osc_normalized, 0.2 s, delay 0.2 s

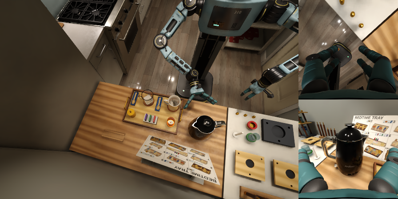R 617 -44 188, 91 38 -14, 38 -92 0, 112, tips 18 -94 113, 19 93 114, -19 95 113, -19 -91 115. L 445 257 142, 6 -6 -100, 69 -72 8, 47, tips 19 32 130, 19 -31 131, -19 -31 131, -19 31 131. Base. Camera 969 -211 1035, -36 -18 -92, -25 96 -9

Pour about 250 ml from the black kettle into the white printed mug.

[0.137, 0.039, -0.113, 0.000, 0.000, 0.000, -1.00, 0.000, 0.006, 0.000, 0.000, -0.006, 0.000, 0.000, 0.000, 0.000, 0.000, 0.000, 0.000, 0.000, 0.000, 0.000, 0.000, 0.000, 0.000, 0.16, 0.000, 0.000, 0.000, 0.000, 0.000, 0.000, 0.000, 0.000, 0.000, 0.000, 0.000, 0.000, 0.000, 0.000, 0.000]
